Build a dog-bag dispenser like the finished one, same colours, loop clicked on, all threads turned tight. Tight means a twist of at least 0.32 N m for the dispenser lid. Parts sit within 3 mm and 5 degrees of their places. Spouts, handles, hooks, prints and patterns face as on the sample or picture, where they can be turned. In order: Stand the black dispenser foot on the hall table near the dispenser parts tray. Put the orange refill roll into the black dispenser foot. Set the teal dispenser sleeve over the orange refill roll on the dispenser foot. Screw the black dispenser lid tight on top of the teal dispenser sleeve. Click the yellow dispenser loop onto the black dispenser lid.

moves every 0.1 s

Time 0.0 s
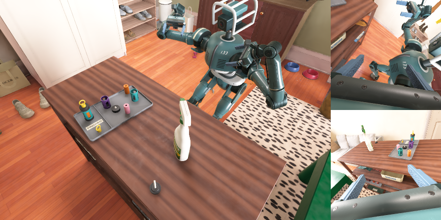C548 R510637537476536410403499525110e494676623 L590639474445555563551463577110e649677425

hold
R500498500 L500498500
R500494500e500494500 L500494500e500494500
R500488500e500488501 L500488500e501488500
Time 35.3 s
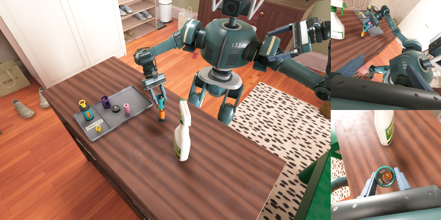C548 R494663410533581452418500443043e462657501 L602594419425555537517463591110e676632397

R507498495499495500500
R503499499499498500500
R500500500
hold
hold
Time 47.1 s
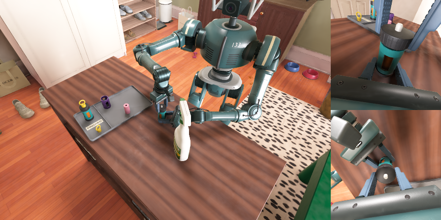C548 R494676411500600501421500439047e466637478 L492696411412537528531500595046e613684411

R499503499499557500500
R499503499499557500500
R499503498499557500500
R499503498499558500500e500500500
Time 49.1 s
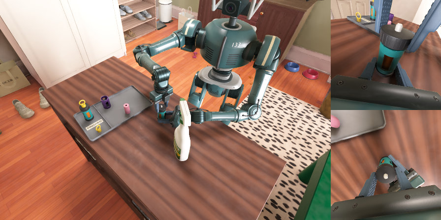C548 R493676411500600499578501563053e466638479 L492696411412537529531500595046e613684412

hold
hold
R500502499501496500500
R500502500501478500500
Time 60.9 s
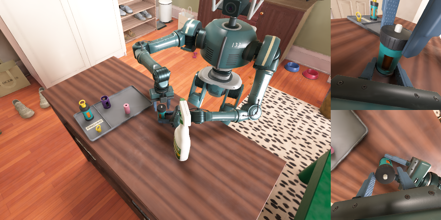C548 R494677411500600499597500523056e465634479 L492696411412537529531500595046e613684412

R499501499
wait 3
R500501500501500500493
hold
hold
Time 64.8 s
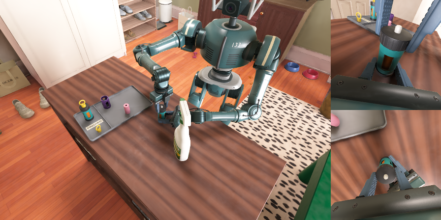C548 R493677411500600499577501563046e466638479 L492696411412537529531500595046e613684412

hold
hold
R500501499501500500510
hold
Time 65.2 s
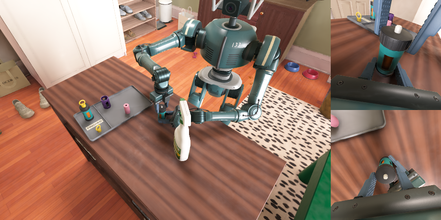C548 R494677411500600500577500563056e466638479 L492696411412537529531500595046e613684412

hold
R499500500
R499500500500489500500
R499500500500467500500
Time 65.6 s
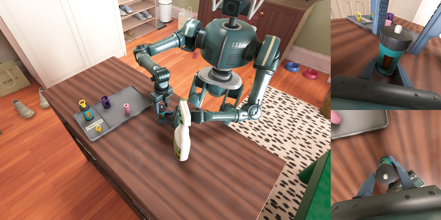C548 R494677411500600500569500573056e466638478 L492696411412537529531500595046e613684412

R500500500500451500500
R500500500500447500500
R499500499501445500500
R499500499501445500500
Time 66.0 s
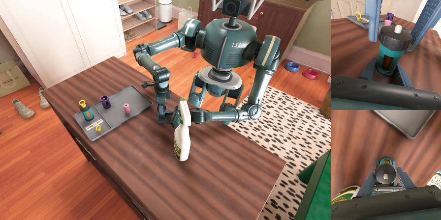C548 R494677411500600500497500600056e466637479 L492696411412537529531500595046e613684412

R500501500500446500500
R500501500500446500500
R499501500501446500500
R499500499501445500500
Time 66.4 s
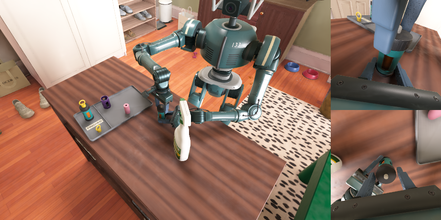C548 R494677411500600500427500568056e466636479 L492696411412537529531500595046e613684412

R500500500501446499500
R500500500500446499500
R499501500500445500500
R499501499500445500500
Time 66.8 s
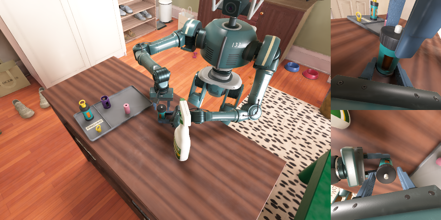C548 R494677411500600500400500494056e466636479 L492696411412537529531500595046e613684412

R499500499501446500500
R499500500500446500500
R500500500500446500500
R500501500500446500500
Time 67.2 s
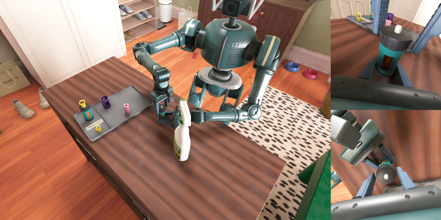C548 R494677411500600500435500424056e466635479 L492696411412537529531500595046e613684412

R500501499501446500500
R499501499501446500500
R499500499501446500500
R499500500500445500500
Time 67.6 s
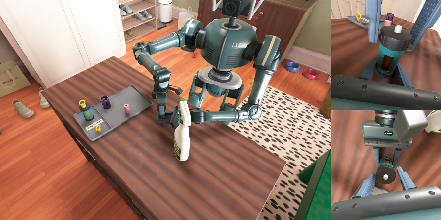C548 R494677411499600500509500400056e466634479 L492696411412537529531500595046e613684412

R500501500500446500500
R500501500501446500500
R499500499501446500500
R499500499501446500500
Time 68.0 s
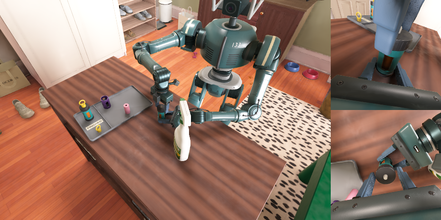C548 R494677411499600500578500437056e465634479 L492696411412537529531500595046e613684412

R500500500500446500500
R500500500500446500500
R499500500501457500500
R499501500501479500500
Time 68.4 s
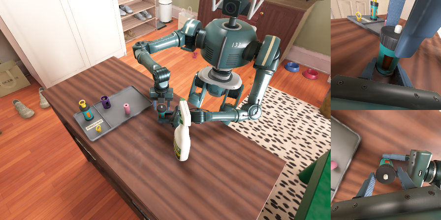C548 R493677411500600500600500499056e465634479 L492696411412537529531500595046e613684412

R500501500500495500500
hold
R500500499500500500483
hold
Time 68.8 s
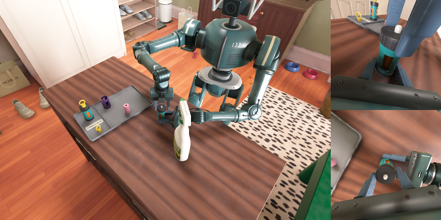C548 R494677411499600499600501500048e465634479 L492696411412537529531500595046e613684412

hold
hold
R500500500
R500500500500500499492
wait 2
R500500500500522500500
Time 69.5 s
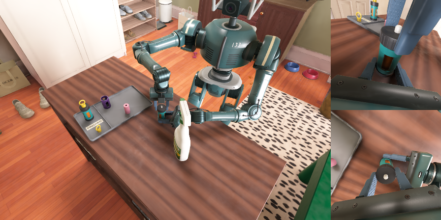C548 R493677411500600499600500500047e465634479 L492696411412537528531500595046e613684412

R500500500500544499500
R500500500500552499500
R500500500499552500500
R500500500499553500500
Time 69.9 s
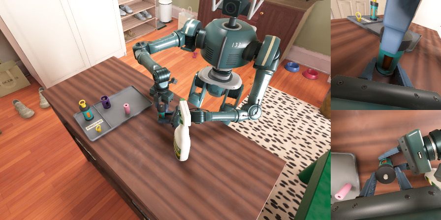C548 R493677411499600500577501436047e465634479 L492696411412537529531500595046e613684412

R500501499499553499500e500499500
R500501499499553500500
R500501499499553500500
R500501499499553500500
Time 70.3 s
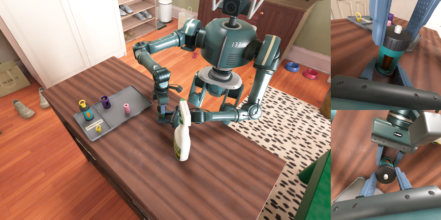C548 R493677411500600501509501400047e466634479 L492696411411537528531501595046e613684412

R500501499499553500500
R500501499499553500500
R500501499499551501500
R500501499499541501500
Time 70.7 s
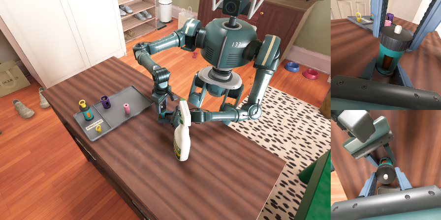C548 R494677411500600501438501422047e466635479 L492696411411537529531500595046e613684412

R500501499499528501500
R500501499499514501500
hold
hold
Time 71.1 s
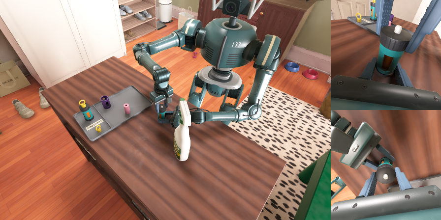C548 R494677411500600501420501440047e466635479 L492696411411536528531501595046e613684412

R499501499499520500500
R499501499499541501500
R500501499499550501500
R500501499499550501500e500498499
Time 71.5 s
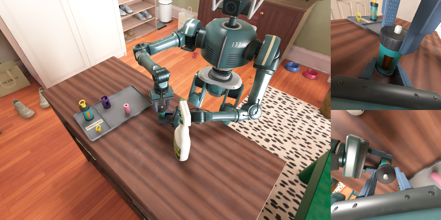C548 R494677411501600501401501483047e466636479 L492696411411536529531500595046e613684412

R499501499500551501500
R499501499500552501500
R499501499500553501500
R500501500500551500500
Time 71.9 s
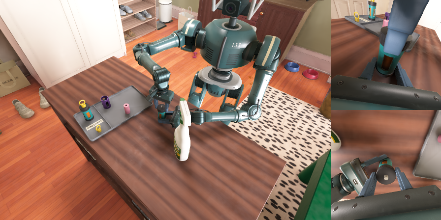C548 R494677411500600500414500551047e466636479 L492696411412537531534500594046e613684411

R500500500500534500500
R500500499500515500500
hold
hold
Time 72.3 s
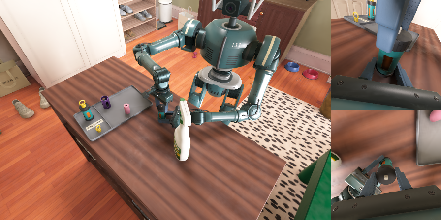C548 R494677411500600501431500572046e466636479 L492696411413537532534500594046e612684411

R500501499499505500518
hold
R500500500500503500500
R499500500
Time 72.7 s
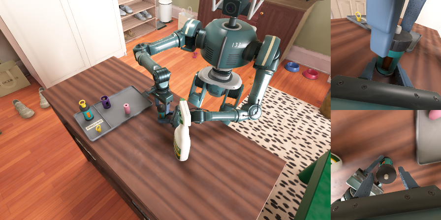C548 R494677411500600500433500574064e466636479 L492696411412538529531500595046e613684411

hold
hold
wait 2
R499501499
hold
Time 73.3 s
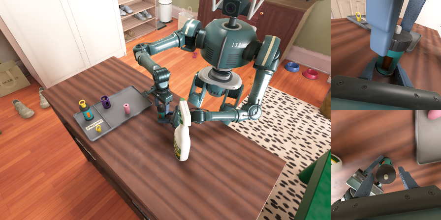C548 R493677411500600500434500575064e466636479 L492696411412538528531500595046e613684411

hold
hold
R498488499
R493475498500499500495e499484500
R477474493496497502500e496480505
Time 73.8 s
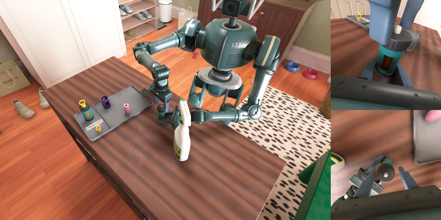C548 R492672410500600500433500574062e466633478 L492696411412538528531500595046e613684411

R460483489492494505493e494489512
R449494487490493507500e492497516
R446502486490492507495
R444506486490492507500
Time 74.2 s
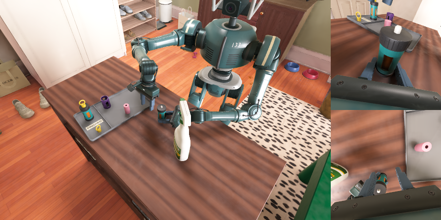C548 R473668405492599486426503567050e463631484 L492696411412538528531500595046e613684411

R445508486490492508495
R444507485489492508500
R445506485489492507496
R446506485489492507500
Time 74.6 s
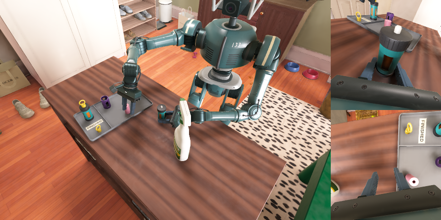C548 R449671400484594470418505557041e460633490 L492696411412538528531500595046e613684411

R445506485489492508495
R446505485489493507500
R445506485489492507495
R448509485489492508500
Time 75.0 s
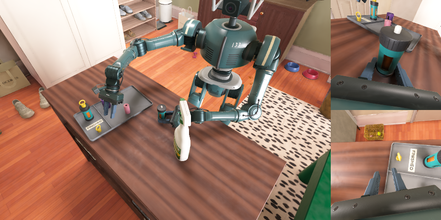C548 R426673394479586454412504547031e461635490 L492696411412538528531500595046e613684412

R453513486489492508497
R469519490490493507500
R485522494492495505500
R496515497
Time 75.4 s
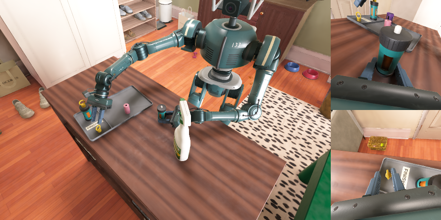C548 R412680390476577441407500538028e462641488 L492696411412537528531500595046e613684411

R499506498
hold
hold
hold
hold
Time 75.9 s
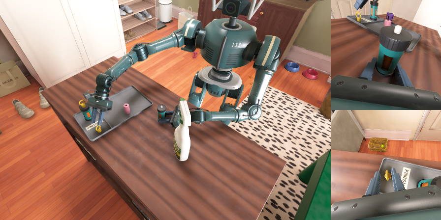C548 R412682390476576440407500537028e462641488 L492696411412537528531500595046e613684412

R500501499500499500500
hold
R500501499
hold
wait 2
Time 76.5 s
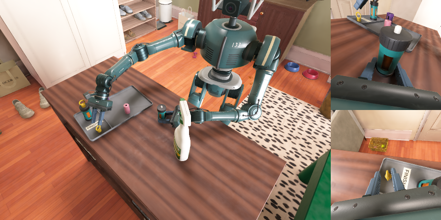C548 R412682390476576440407500537028e462641488 L492696411412537528531500595046e613684412

R499504499500504500500
R499507498500507500494
R499513497500507500500
R498517496500505500493
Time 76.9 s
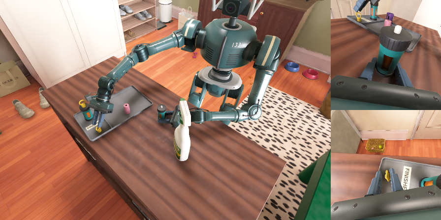C548 R411685389471576442410500544017e462642487 L492696411412537528531500595046e613684412

R497519496
R497516496
R499510498
hold
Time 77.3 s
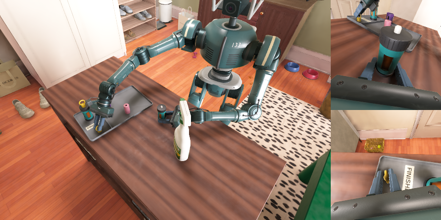C548 R411691388471576442411500545016e464645485 L492696411412537528531500595046e613684412

hold
R499501499500500500484
hold
hold
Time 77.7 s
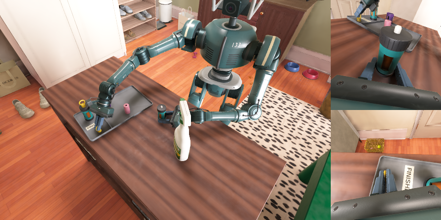C548 R411691388471576442411500545006e464645484 L492696411412537528531500595046e613684412

hold
hold
hold
R501488500
R504476502500501500500
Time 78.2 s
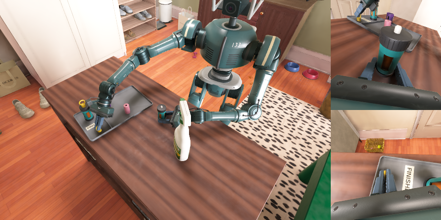C548 R411689388471576442411500545005e464644485 L492696411412537528531500595046e613684412

R516470508500503500500
R529473514500505500500
R538480518500506500500
R542487520500506499500
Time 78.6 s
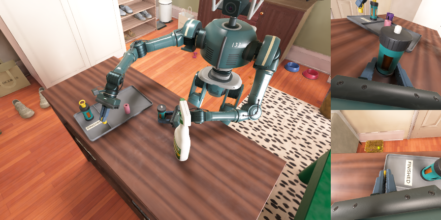C548 R422677393466575444414500551005e459640496 L492696411412537529531500595046e613684412

R544491521501507499500
R545491522501507499500
R546490521500507499500e497494514
R545490521500507499500e498494509
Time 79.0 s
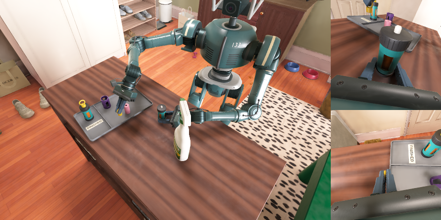C548 R441672402461576447420500559005e457638505 L492696411412537529531500595046e613684412

R545490521501507500500e499495504
R544490521501507500500e500497499
R545490521500507499500e500495497
R546490521500507499500
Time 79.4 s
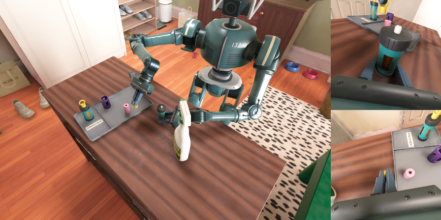C548 R460667411456575451426500567005e457636506 L492696411412537528531500595046e613684412

R544489520501507500500
R542490519501507500500
R534492516501506499500
R525495511501504499500
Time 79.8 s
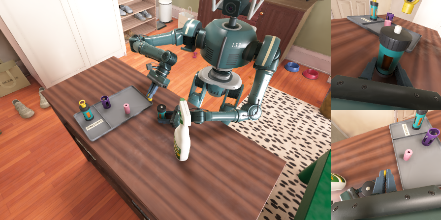C548 R478663419451576456433500574005e458635500 L492696411412537528531500595046e613684412

R513498505501502500500
R504500501500501500500
hold
hold
L501503500
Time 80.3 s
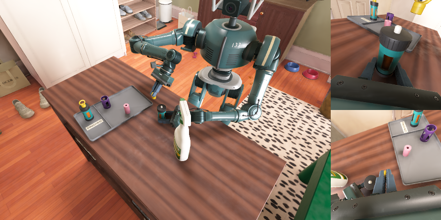C548 R481662421451576457435500576005e458634498 L492696411412537528531500595046e613684412

L501501500500500499512
R500500500 L500500500
hold
hold
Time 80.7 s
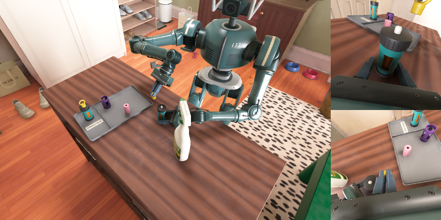C548 R481662421451576457435500576005e458634498 L492696411412538528531500595058e613684411

L500501500500499499500
L500500499500493499500
L500500499500487500500e507509508
L500500500500483501500
